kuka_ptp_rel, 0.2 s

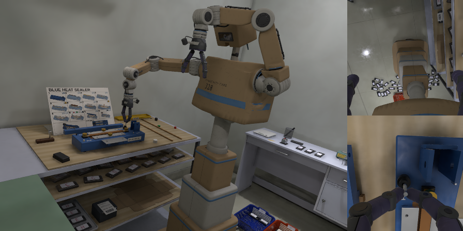R joints 87 59 -108 82 -69 1 16, 379 -471 128, 0 1 -100, -13 99 1, 0, tips 0 -8 146, 0 9 146. L joints 158 -8 -129 80 -51 75 -89, 341 58 524, 0 0 -100, 0 -100 0, 126, tips 0 75 146, 0 -74 147. Torso joints 653. Base. Camera 1066 882 600, -60 -76 -25, -80 58 15

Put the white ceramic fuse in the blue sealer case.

R: PTP_REL {A1 -0.04, A2 -1.29, A3 -0.28, A4 -3.86, A5 -0.83, A6 3.07, A7 -2.35}
R: GRIP(0.2)
